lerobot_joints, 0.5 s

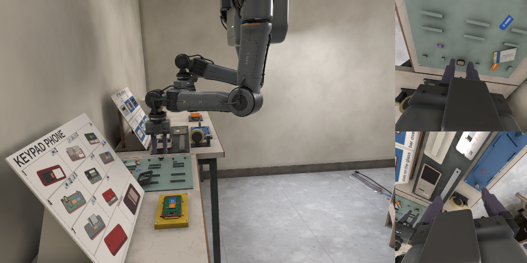R joints -21 11 -9 136 16 -114 42, 285 -242 976, 0 0 -100, -71 -71 0, 94. L joints 2 1 -34 94 23 -96 100, 391 63 847, 0 0 -100, 100 -1 0, 30. Torso joints 630. Base. Camera 265 1272 1213, -2 -97 -24, -100 3 -5
{"right_j1.pos": -21.2, "right_j2.pos": 10.6, "right_j3.pos": -8.7, "right_j4.pos": 135.8, "right_j5.pos": 15.9, "right_j6.pos": -113.9, "right_j7.pos": 42.5, "right_grip.pos": 100, "left_j1.pos": 2.1, "left_j2.pos": 1.2, "left_j3.pos": -34.0, "left_j4.pos": 93.8, "left_j5.pos": 23.3, "left_j6.pos": -95.5, "left_j7.pos": 100.2, "left_grip.pos": 32, "t1.pos": 630.4, "forward.pos": 0.0, "left.pos": 0.0, "turn_left.pos": 0.0}

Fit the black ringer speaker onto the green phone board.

{"right_j1.pos": -21.2, "right_j2.pos": 10.6, "right_j3.pos": -8.7, "right_j4.pos": 135.8, "right_j5.pos": 16.0, "right_j6.pos": -113.9, "right_j7.pos": 42.4, "right_grip.pos": 100, "left_j1.pos": 2.5, "left_j2.pos": 0.5, "left_j3.pos": -34.4, "left_j4.pos": 92.0, "left_j5.pos": 23.7, "left_j6.pos": -94.3, "left_j7.pos": 101.0, "left_grip.pos": 32, "t1.pos": 630.5, "forward.pos": -0.1, "left.pos": 0.0, "turn_left.pos": 0.0}
